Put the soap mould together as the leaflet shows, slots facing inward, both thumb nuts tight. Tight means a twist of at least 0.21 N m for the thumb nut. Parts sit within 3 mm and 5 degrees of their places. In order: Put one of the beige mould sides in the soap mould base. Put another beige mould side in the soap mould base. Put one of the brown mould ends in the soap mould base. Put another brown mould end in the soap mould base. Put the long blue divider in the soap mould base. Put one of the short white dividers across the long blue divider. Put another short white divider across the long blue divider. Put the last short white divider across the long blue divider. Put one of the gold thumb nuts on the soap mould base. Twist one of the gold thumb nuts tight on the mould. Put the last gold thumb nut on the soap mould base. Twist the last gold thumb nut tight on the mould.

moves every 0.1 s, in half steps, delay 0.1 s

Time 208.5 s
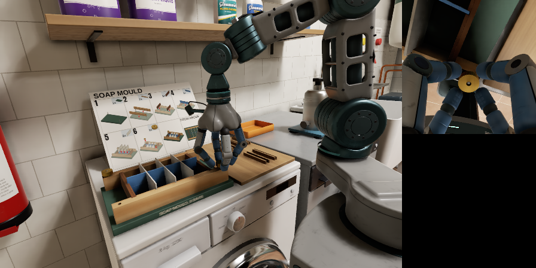C517 R504562379500600500598499521035t500473656i527500657m500526657r473500657e571471373

R498492500500434500500i502500501m500502501
R500496500500406500500t500499501
R502498500500390500500r499500500
R500500500500384500500m500501500
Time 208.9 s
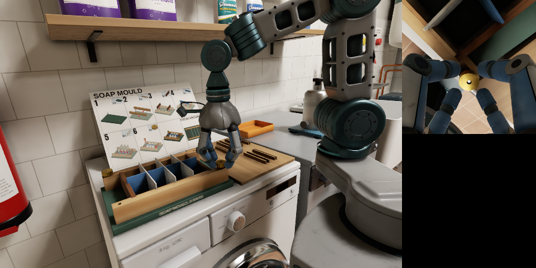C517 R504561379500600501574500567038t500471657i528500658m500528657r472500657e572471373

R500500500500382500500
R500500500500382500500
R500500500500384500500
R500500500500384500500
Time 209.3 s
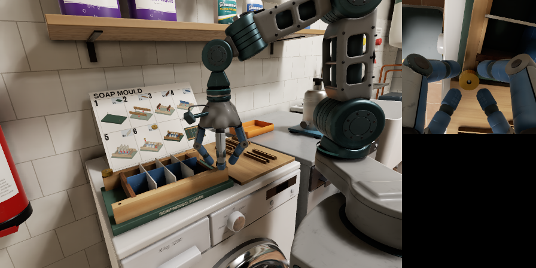C517 R504560379499600500485500599039t500471658i529500658m500529657r471500657e572471373

R500500500500384500500
R500500500500384500500
R500500500500384500500
R500500500502384500500
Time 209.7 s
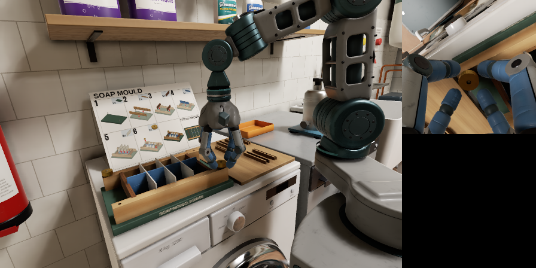C517 R504561379499600500421500561039t500471658i529500658m500529657r471500657e572471373

R500500500502382500500
R500500500500382498500
R500500500500384498500
R500500500500384500500
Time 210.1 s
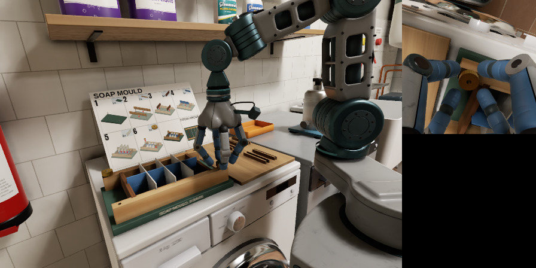C517 R504561379500600499405500468039t500471658i529500658m500529657r471500657e572471373

R500500500500384500500
R500500500502384500500
R500500500502382500500
R500500498500382500500
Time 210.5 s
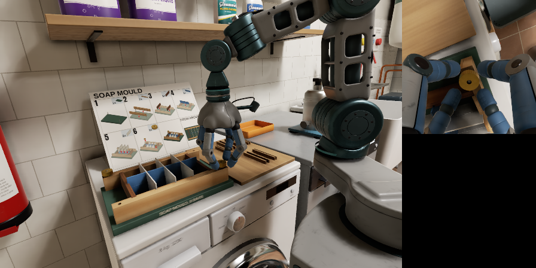C517 R504561379500600500454500411039t500471658i529500658m500529657r471500657e571471373

R500500500500384500500
R500500500500384500500
R500500500500384500500
R500502500500384500500
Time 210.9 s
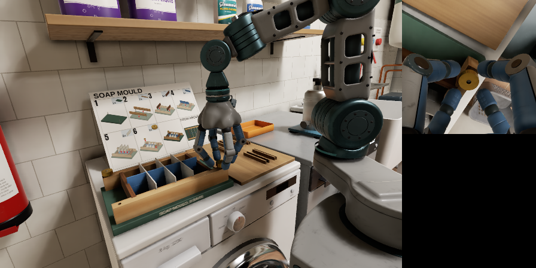C517 R504561379501600500548499412039t500471658i529500658m500529657r471500657e571471373

R500504500500396502500
R500504500500420502500
R502502500500450500500
R500502500500478500500
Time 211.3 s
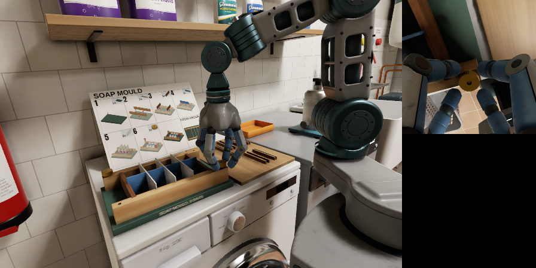C517 R504561379500600500590500455039t500471658i529500658m500529657r471500657e571471373

hold
R500500500500500500500
hold
Rt500505500i494500500m500495500r505500500
hold
Rt500506500
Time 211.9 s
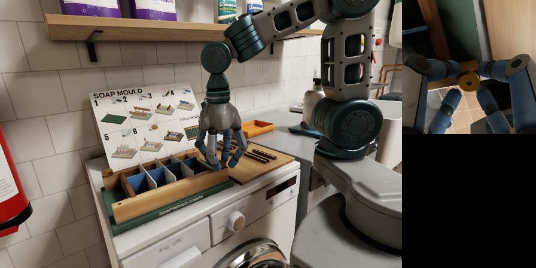C517 R504562379500600500591500458037t500472658i528500658m500528657r472500657e571471373

Rt500505500i496500500m500495500r505500500
Rt500503499i495500498m500496499r504500499
Rt500507497i488500495m500490496r510500496
Rt500506497i490500495m500492496r508500496
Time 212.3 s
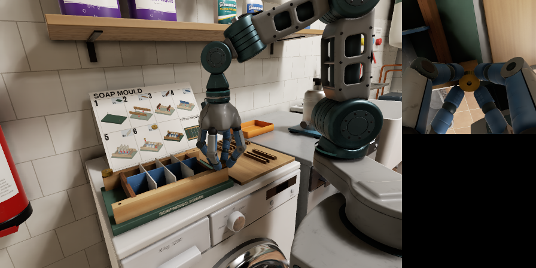C517 R504562379500600500591500458024t500479657i522500657m500522657r479500657e571471373

Ri490500495m500492496
R500498500500514500500t500505497r507500496
R500498500500536500500
R500498500500566500500r508500496
R500498500500594500500t500507497i487500494m500489495r511500495
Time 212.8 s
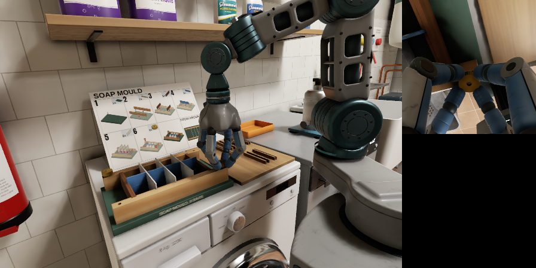C517 R504562379500600500581500442023t500479656i521500657m500521656r479500656e571471373

R500498500500610500500t500511495i482500491m500485492r515500492
R500498500500616500500t500513494i479500490m500482491r518500491
R500498500500618500500i479500489m500481490r519500490
R500498500500618500500
